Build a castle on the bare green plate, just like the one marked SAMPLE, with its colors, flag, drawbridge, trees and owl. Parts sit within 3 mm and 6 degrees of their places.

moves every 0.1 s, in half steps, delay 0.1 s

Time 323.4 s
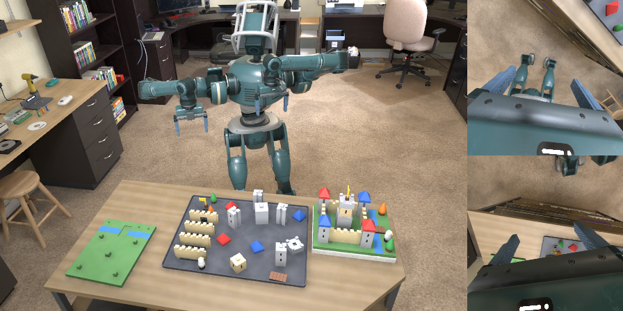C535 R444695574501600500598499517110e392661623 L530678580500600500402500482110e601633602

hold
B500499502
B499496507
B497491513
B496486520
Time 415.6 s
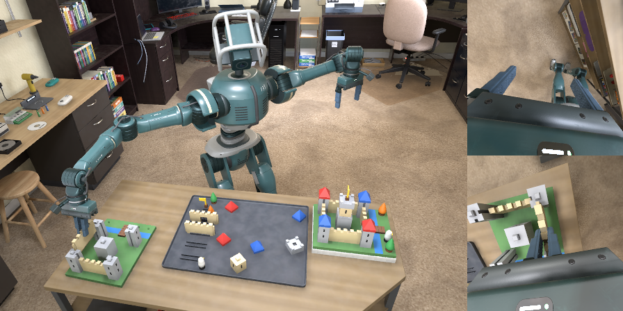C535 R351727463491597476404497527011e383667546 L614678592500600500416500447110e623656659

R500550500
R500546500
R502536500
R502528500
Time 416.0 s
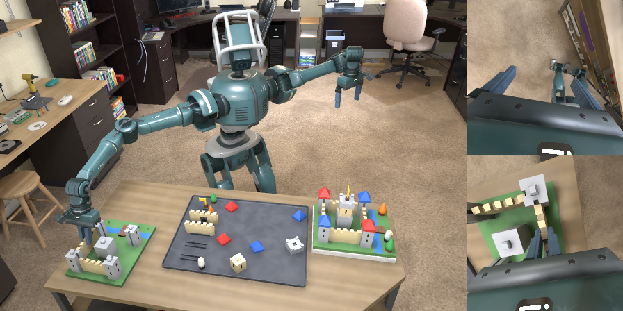C535 R351737463491597476404497527011e384669544 L614678592500600500416500447110e623656659

R502518500
R500510498
R500506500
hold
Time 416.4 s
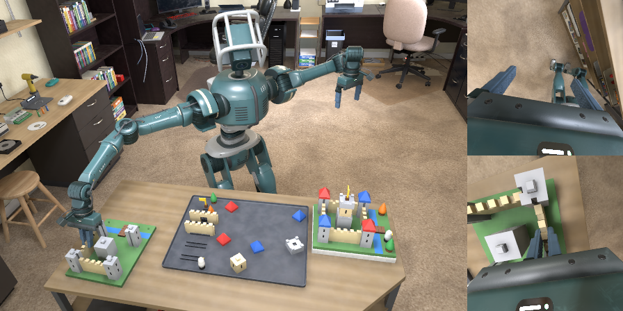C535 R351740463491596475404498527011e384670544 L614678592500600500416500447110e623656659

hold
R500502498500500500500
hold
hold
hold
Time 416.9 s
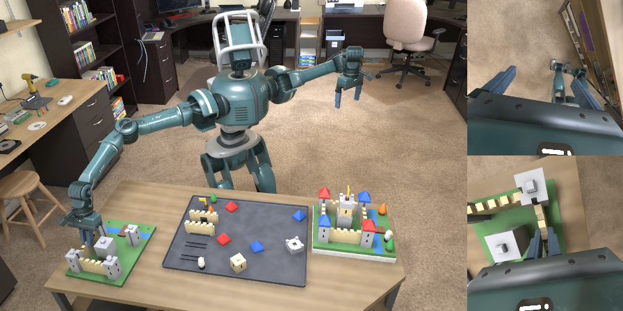C535 R351740463490596475404498527011e384670544 L614678592500600500415500447110e623656659

R500500500
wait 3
R500500500500500500510
hold
hold
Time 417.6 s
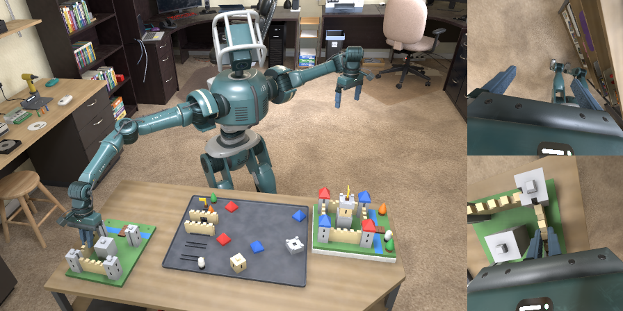C535 R351740463490596475404497527016e384670544 L614678592500600500416500446110e623656659

hold
R500494500
R500472500502500498500
R506450501502496498500
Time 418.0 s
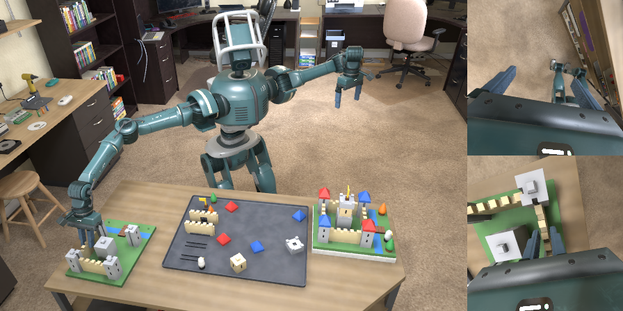C535 R351739463490596475404497527021e384670544 L614678592500600500416500447110e623656659

R527440507502488498500
R555444512504476499500
R588458517506460499500
R612474519508448500505
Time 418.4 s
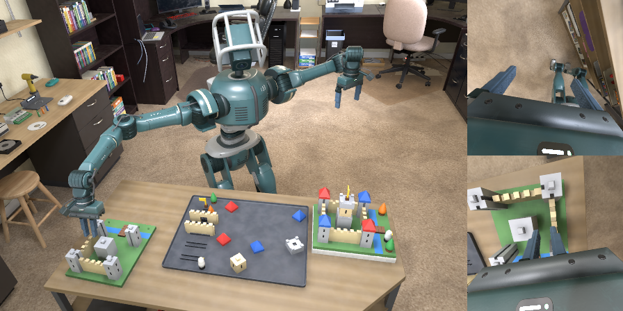C535 R359727465494597477401498515021e382667548 L614678592500600500416500447110e623656659

R626482524510442500500
R627486526510442500500
R627494526510442500500e500502502
R628502524510442500500e504508489
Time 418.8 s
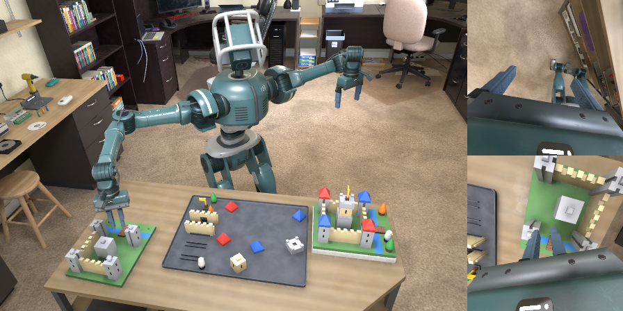C535 R385723470502598483403497474025e380664553 L614678592500600500416500447110e623656659

R628512524510440502500e506514479
R627518526509440504500
R626522524507442503500
R624526523507444505500
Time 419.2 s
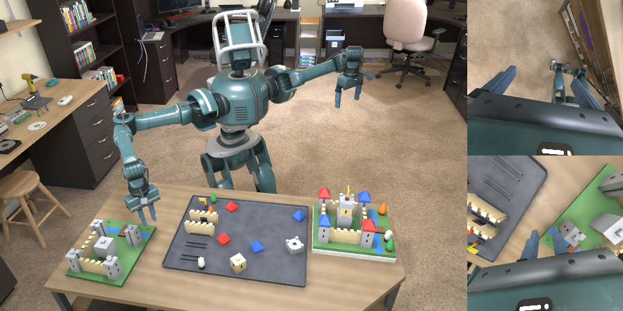C535 R411726475505599491423498436026e381666550 L614678592500600500415500447110e623655659

R622526523507444505500
R619526525507444505500
R612522521505446507500
R598520519503452507500
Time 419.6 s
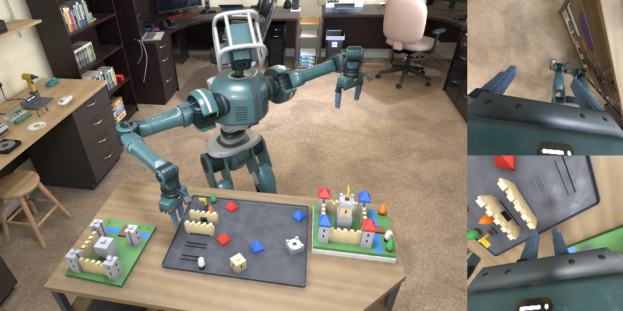C535 R437732480503600498455500411026e387670539 L614678592500600500416500447110e623656659

R573518514501466504500
R547514509502478502500
R524508504
R506504501500496500500
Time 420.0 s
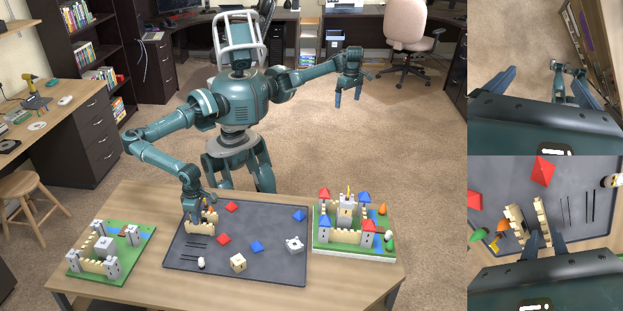C535 R451735482500600500477500403026e394674530 L614678592500600500416500447110e623656659

hold
hold
R500514500
R500530500
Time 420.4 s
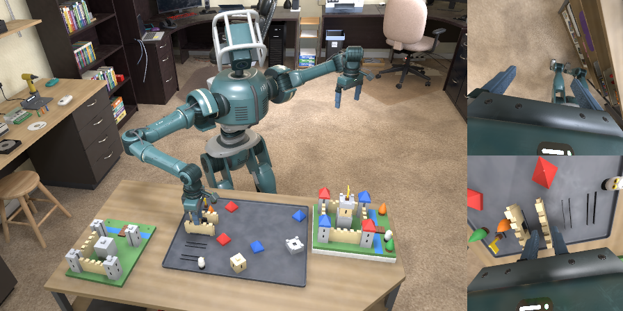C535 R451736482500600500478500403026e394674530 L614678592500600500415500447110e623656659

R502538500
R500534498500500502494
R500524498
R500514500500500500474
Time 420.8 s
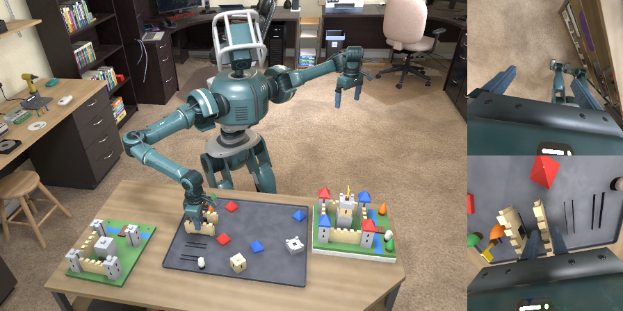C535 R451743482499600500478500403021e395675529 L614678592500600500416500447110e623656659

R500506500
hold
R500502500
R500498500
R498478500
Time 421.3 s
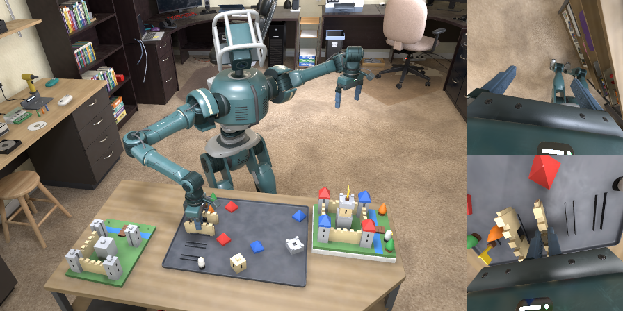C535 R451744482499600500478500403012e395676529 L614678592500600500416500447110e623656660

R492454499498504500500
R474446489498520500500
R451454479500536500500
R432462471502548500500
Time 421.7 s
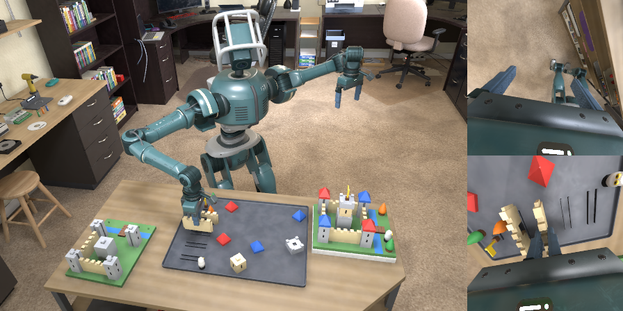C535 R449736481499600499472499404011e393674531 L614678592500600500416500447110e623656659

R419464466502556500500
R413462463500560500500
R413462463500562500500
R415462464500562500500
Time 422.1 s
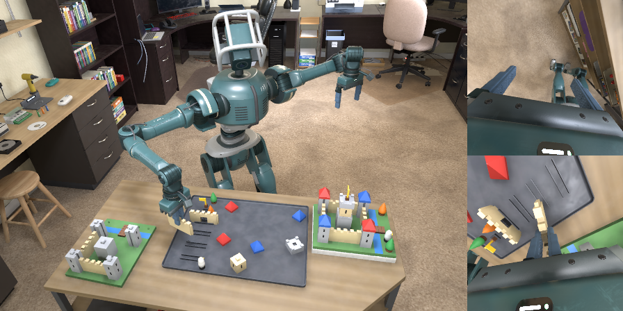C535 R433728474499600500437499422011e390671535 L614678592500600500416500447110e623656660

R415462464500562502500
R413462463500562502500
R414464461500560500500
R414464461500560500500
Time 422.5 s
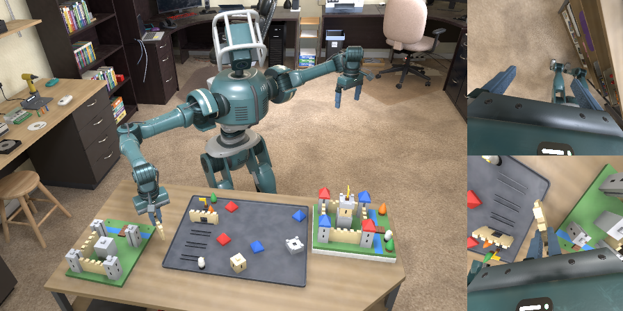C535 R414720467499600500409499458011e389670536 L614678592500600500416500447110e623656660

R415466464500560502500
R417474464500560502500
R421486465500556502500
R436502472500546502500
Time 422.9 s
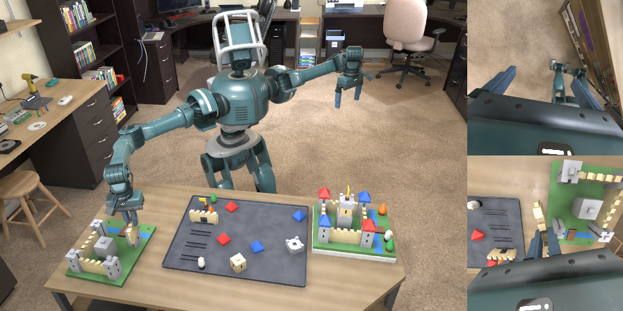C535 R396713459499600500400499501011e392671532 L614678592500600500416500447110e623656660

R453516477500534502500
R474530487500518502500
R491536494500506502500
R498526500
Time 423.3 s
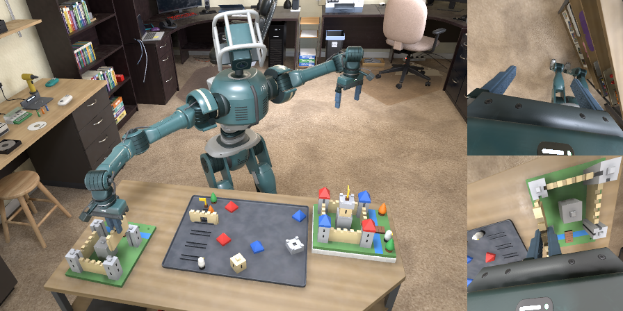C535 R386716454499600500404499527011e397673527 L614678592500600500416500447110e623656660

hold
hold
hold
R500502498
R500506498500500502500
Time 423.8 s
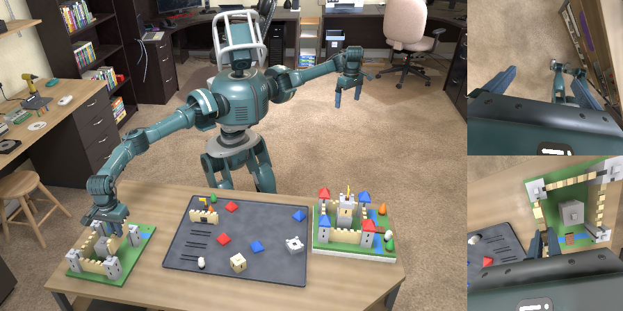C535 R386719454498600500404498527011e396673528 L614678592500600500416500447110e623656660

R500510498
R500510500
R500512500
R500512500
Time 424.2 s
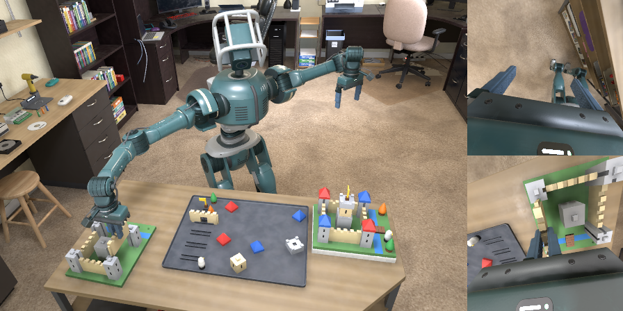C535 R386721454498600500404498527011e396673528 L614678592500600500416500447110e623656659

R500510500
R500506500498500500500
hold
hold
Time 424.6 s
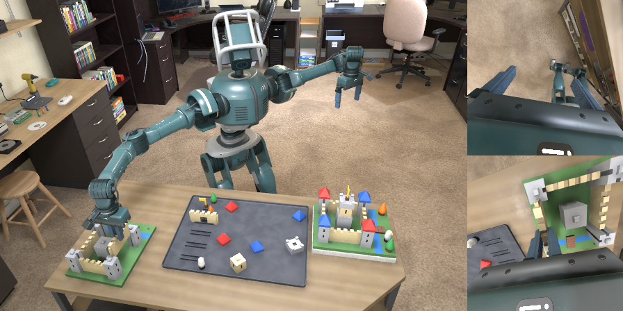C535 R386723454498600500404498527011e396674528 L614678592500600500416500447110e623656659

R502500500
hold
R500502500
R500516500
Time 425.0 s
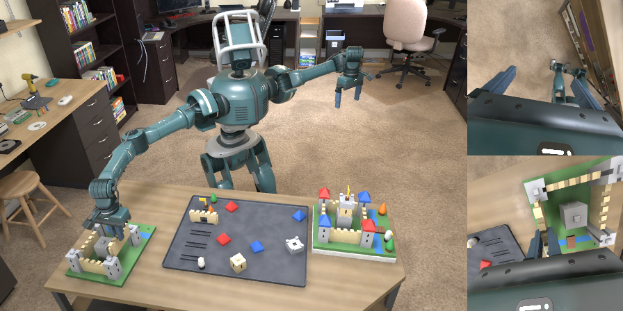C535 R386723454498600499404498527011e395674529 L614678592500600500416500447110e623656659

R500532500
R500546498
R500552500
R502552500
